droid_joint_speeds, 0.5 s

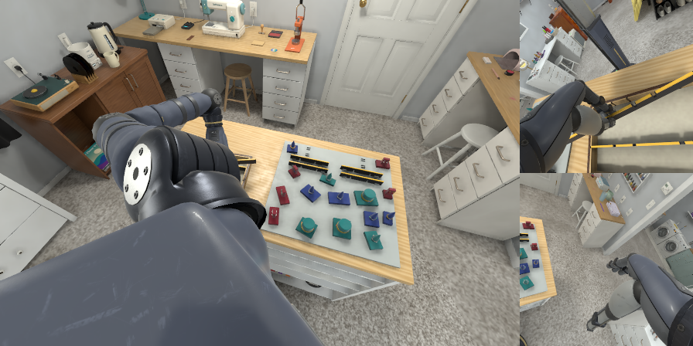R joints 103 39 -75 117 -107 98 -106, 496 -114 1336, 0 0 -100, 100 0 0, 96, tips 15 -12 123, 21 106 124, 4 106 125, -13 107 122, -28 104 102. L joints -45 59 37 81 95 -103 -139, 171 575 965, 0 0 -100, 36 93 0, 0, tips 15 -37 125, 24 -52 126, 6 -53 126, -10 -41 59, -21 -40 54. Torso joints 872. Base. Head 62 54. Camera 85 65 1574, 28 51 -81, 88 -47 0

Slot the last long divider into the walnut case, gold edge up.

[0.00, 0.00, 0.00, 0.00, 0.00, 0.00, 0.00, 0.00, 0.000, 0.000, 0.000, 0.000, 0.000, 0.000, 0.000, 0.000, 0.000, 0.000, 0.000, 0.000, 0.000, 0.000, 0.000, -0.11, 0.00, -0.14, -0.04, -0.26, 0.05, -0.62, 1.00, 0.000, 0.000, 0.000, 0.000, 0.000, 0.000, 0.000, 0.000, 0.000, 0.000, 0.000, 0.000, 0.000, 0.000, 0.000, 0.001, 0.000, 0.000, 0.000, 0.00, 0.00]
